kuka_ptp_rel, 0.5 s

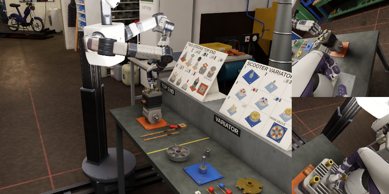R joints 100 43 -108 77 131 -100 -120, 509 -254 247, 0 0 -100, -89 46 0, 0, tips 11 39 123, 19 57 126, 7 43 68, -10 40 61, -21 40 55. L joints 120 63 -113 125 124 -54 -35, 397 153 321, -1 0 -100, -7 100 0, 15, tips 17 -26 106, 17 -68 107, 7 -43 74, -10 -40 66, -22 -40 59. Torso joints 804. Base. Camera 1151 -1701 787, -40 84 -36, 91 43 -1

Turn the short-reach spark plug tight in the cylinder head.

R: PTP_REL {A1 6.98, A2 18.29, A3 -5.35, A4 21.51, A5 -6.30, A6 38.09, A7 55.29}
R: SET_thumb({thumb_x 4.0, thumb_y 0.7, thumb_z 0.3})
R: SET_middle({middle_x 0.0, middle_y 1.1, middle_z -4.5})
R: SET_ring({ring_x 0.1, ring_y 0.9, ring_z -2.5})
R: SET_little({little_x -0.4, little_y 1.2, little_z -3.2})
L: PTP_REL {A1 0.20, A2 0.13, A3 0.13, A4 0.00, A5 0.21, A6 -0.25, A7 -0.01}
L: GRIP(14.6)
SET_torso({t1 -1.8})
